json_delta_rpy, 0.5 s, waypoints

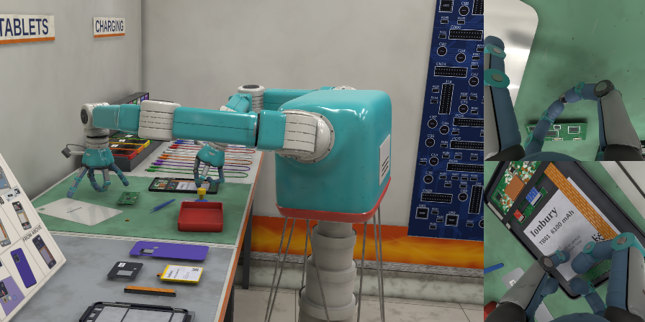R 408 48 820, 35 13 -93, -88 -31 -37, 5, tips 0 1 123, 19 0 91, 0 19 91, -19 0 91. L 621 249 822, -1 0 -100, 91 -42 -1, 7, tips 0 10 112, 87 0 116, 0 -10 112, -87 0 116. Base. Camera -283 1464 1303, 35 -90 -25, -93 -38 4

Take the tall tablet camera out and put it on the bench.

{"right": {"position": {"x": -0.5, "y": -2.4, "z": -12.8}, "rotation": {"roll": -0.7, "pitch": 0.9, "yaw": -0.1}, "grip": 0.07, "thumb": {"thumb_x": 0.0, "thumb_y": -4.0, "thumb_z": 2.0}, "index": {"index_x": -0.4, "index_y": 0.0, "index_z": 0.5}, "middle": {"middle_x": 0.0, "middle_y": 0.6, "middle_z": 0.3}, "ring": {"ring_x": 0.4, "ring_y": 0.0, "ring_z": 0.5}}, "left": {"position": {"x": 5.7, "y": 6.3, "z": -17.6}, "rotation": {"roll": 0.0, "pitch": 0.0, "yaw": 4.5}, "grip": 0.00, "thumb": {"thumb_x": 0.0, "thumb_y": -2.0, "thumb_z": -2.0}, "index": {"index_x": 1.4, "index_y": 0.0, "index_z": -0.9}, "middle": {"middle_x": 0.0, "middle_y": 3.1, "middle_z": -1.2}, "ring": {"ring_x": -1.4, "ring_y": 0.0, "ring_z": -0.9}}}
